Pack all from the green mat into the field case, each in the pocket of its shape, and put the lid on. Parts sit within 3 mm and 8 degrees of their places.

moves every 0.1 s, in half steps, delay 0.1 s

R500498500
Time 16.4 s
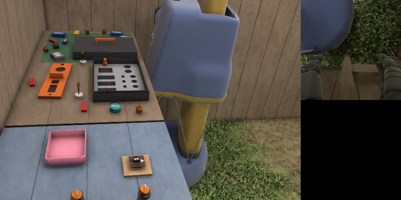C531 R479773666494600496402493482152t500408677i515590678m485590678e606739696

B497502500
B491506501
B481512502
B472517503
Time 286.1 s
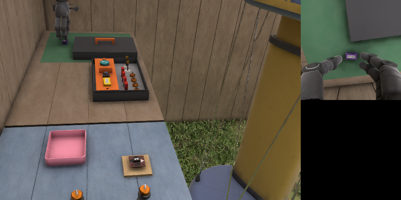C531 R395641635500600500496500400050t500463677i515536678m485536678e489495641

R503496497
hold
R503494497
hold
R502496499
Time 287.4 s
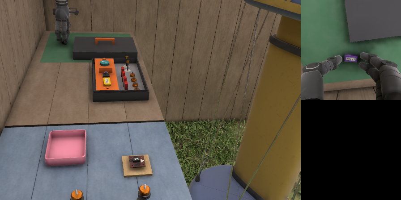C531 R395647635500600500496500400050t500463677i515536678m485536678e488499639

hold
hold
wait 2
Rt500504500i500496500m500496500
Rt500505500i500495500m500495500
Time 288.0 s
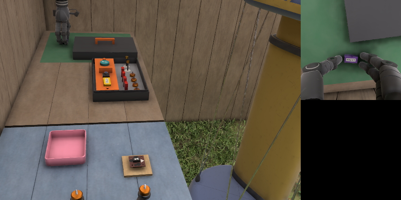C531 R395648635500600500496500400050t500463677i515536678m485536678e488499638

Rt500505500i500495500
Rt500505500i500495500m500495500
Rt500505500i500495500m500495500
Rt500505500i500495500m500495500
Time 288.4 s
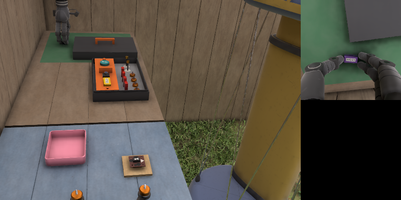C531 R395648635500600500496500400038t500469677i515530678m485530678e488499638

Rt500499500i500501500m500495500
Rt500503499i500498499m500499499
Rt500506498i500496499m500497499
Rt500508498i500495499m500497499
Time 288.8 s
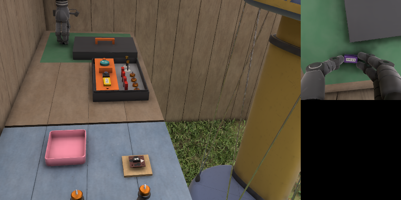C531 R395648635500600500496500400036t500470677i515529678m485528678e488499638

R504494499t500506498i500496499
R504478499
R505460497500498500500i500495499m500496499
R510438486500494500500
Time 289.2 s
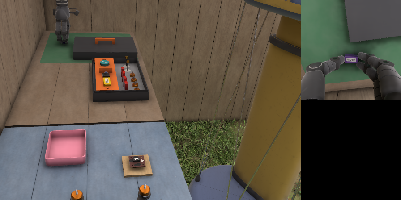C531 R395644634500600500497500400035t500471676i515529678m485528678e489497640

R523422474502486501500t500506499
R540422443500472500500m500495499
R558434420498458499500t500507498i500494498
R567456404499450498500m500494499e515478519
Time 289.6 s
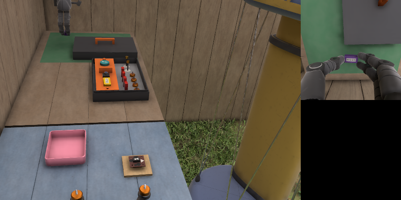C531 R403629624499600500516500401035t500471676i515528678m485528678e496488650

R574476397501446498500t500508498i500493499e504484507
R573490393501444498500
R575496393499444498500m500494498
R577498394499446498500
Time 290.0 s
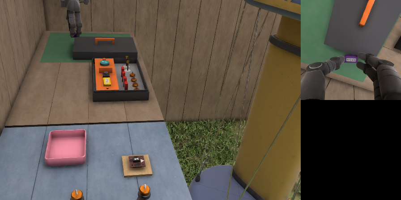C531 R418627602499600501554501416034t500471676i515528678m485527678e498485652

R577498394499446498500
R577498394499444498500e484504483
R577498394499444498500e478500476
R575496393499446498500e473500471
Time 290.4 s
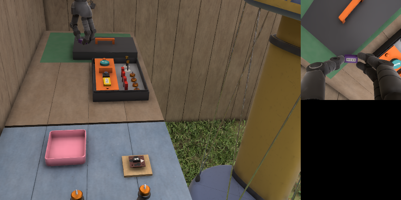C531 R434627579500600501583501444034t500471677i515528678m485527678e495486650

R574496395499446498500
R576498396499444498500
R577500394498444499500
R574502397498446499500e461510448
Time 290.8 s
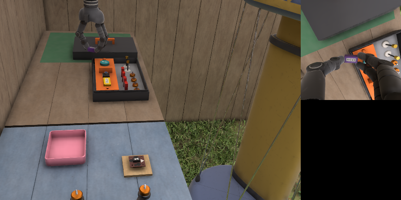C531 R449627557500600501598501482034t500471677i515528678m485527678e489487642

R570506402499450498500e459510443
R559512416499458498500e464514447
R547520435498468499500e472518454
R528524465500480500500
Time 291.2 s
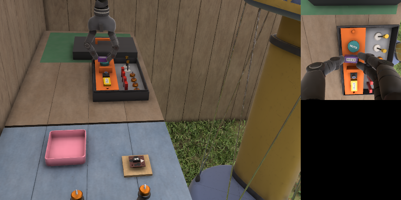C531 R461630539500600501599500514034t500471677i515528678m485527678e481490630

R514524488
R505514497
hold
hold
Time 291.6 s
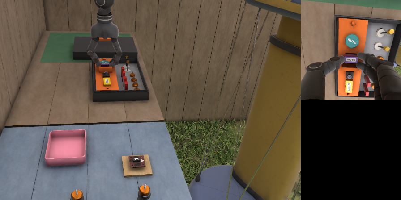C531 R463634537500600501598500517034t500471677i515528678m485527678e479492627

hold
R502504501500502500500
R502510501502504501500
R502512501
R500508500
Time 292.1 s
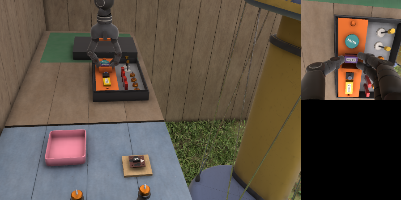C531 R463636537500600501599500516034t500471677i515528678m485527678e479493626

R502504501
hold
hold
hold
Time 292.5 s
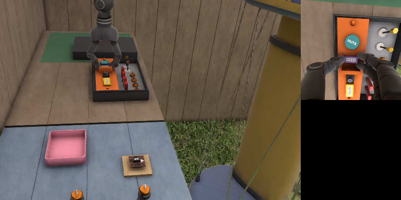C531 R462637538500600501599500515034t500471677i515528678m485527678e479493626

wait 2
Rt500504499i500497499m500497499
Rt500499500i500499500m500499500
Rt500498500i500502500m500501500
Rt500497500i500503500m500503500
Rt500497500i500504500m500504500
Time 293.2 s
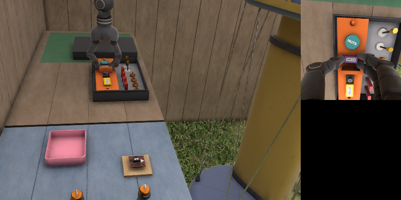C531 R462637538500600501599500515037t500469677i515529679m485528678e479493626

hold
hold
hold
hold
hold
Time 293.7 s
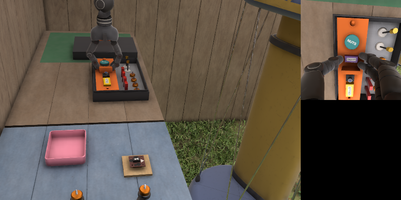C531 R462637538500600502599500515043t500466677i515533679m485532678e479493626

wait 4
R503482503500502500500t500505500i500494500m500495500
R501466509500506500500
R497456530500518500500t500505500i500494500m500495500
R496458555500532500500t500505500i500495500m500495500
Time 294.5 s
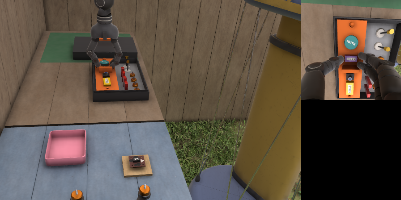C531 R462633539500600501599500512035t500471677i515528679m485528678e481491631

R493468577500544500500t500503499i500497499m500498500
R491478589500552500500t500502500i500498500m500498500
R490486593500554500500t500502499i500497499e552480568
R489492591502554501500t500499500i500499500m500500501
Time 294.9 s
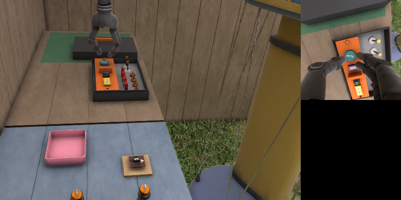C531 R460627556501600501598500478028t500474676i515524678m485525678e492487646

R489494591502554501500t500502499i500498499m500498499
R491496591500554500500t500500501i500501500m500499500
R490496593499554502500
R490496593501554502500
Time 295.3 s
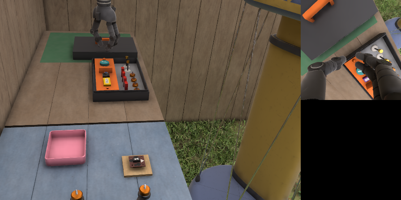C531 R457627576501600500581499442026t500475676i515523678m485523678e504485658

R490496593502554501500
R491496591500554500500
R491498591499554502500
R491498591501554502500
